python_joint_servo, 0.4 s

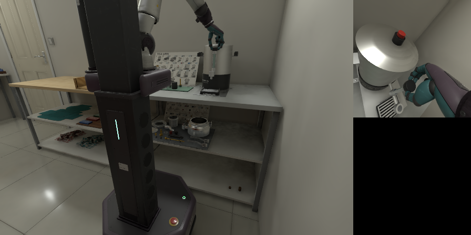R joints 30 20 13 93 -38 42 57, 559 -228 1067, 0 0 -100, 61 -79 0, 29, tips 15 25 124, 24 70 125, 6 70 125, -10 40 64, -21 39 58. Torso joints 663. Base. Camera -598 -419 1044, 86 35 -37, 37 -93 -2
arm.servo_j([0.521, 0.354, 0.232, 1.615, -0.663, 0.728, 0.996])
arm.gripper.move(0.029)
arm.move_thumb(0.015, 0.025, 0.124)
arm.move_index(0.024, 0.070, 0.125)
arm.move_middle(0.006, 0.070, 0.125)
arm.move_ring(-0.010, 0.040, 0.064)
arm.move_little(-0.021, 0.039, 0.058)
torso.move(0.663)
base.move(0.000, 0.000, 0.000)

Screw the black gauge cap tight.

arm.servo_j([0.286, 0.526, 0.085, 1.357, -0.719, 1.268, 1.690])
arm.gripper.move(0.012)
arm.move_thumb(0.017, 0.042, 0.120)
arm.move_index(0.023, 0.060, 0.123)
arm.move_middle(0.006, 0.061, 0.123)
arm.move_ring(-0.010, 0.040, 0.062)
arm.move_little(-0.021, 0.039, 0.056)
